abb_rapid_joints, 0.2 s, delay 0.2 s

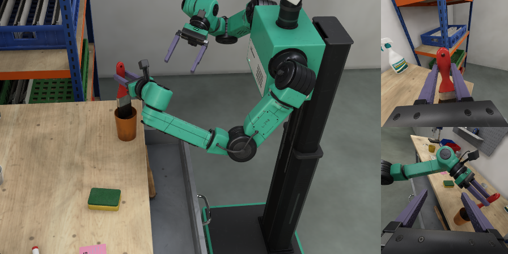R joints 16 43 -4 138 -104 70 -19, 378 -18 477, 47 76 -44, 88 -45 16, 80. L joints 29 12 -16 86 -106 57 -53, 566 -44 419, 47 -85 -25, -87 -49 -1, 29. Torso joints 882. Camera 540 1217 1323, -12 -73 -67, -99 12 5
T_ROB_R: MoveAbsJ [15.5,42.6,-3.8,138.4,-104.1,69.7,-19.0], vmax, fine, tool0;
T_ROB_R: g_MoveTo 80.0;
T_ROB_L: MoveAbsJ [29.1,11.7,-15.7,86.1,-106.0,57.0,-52.7], vmax, fine, tool0;
T_ROB_L: g_MoveTo 28.7;
Set_torso [882.3];

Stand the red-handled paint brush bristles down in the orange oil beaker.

T_ROB_R: MoveAbsJ [15.5,42.6,-3.7,138.4,-104.0,69.7,-19.0], vmax, fine, tool0;
T_ROB_L: MoveAbsJ [30.1,11.0,-19.6,78.9,-108.8,55.5,-54.4], vmax, fine, tool0;
T_ROB_L: g_MoveTo 1.4;
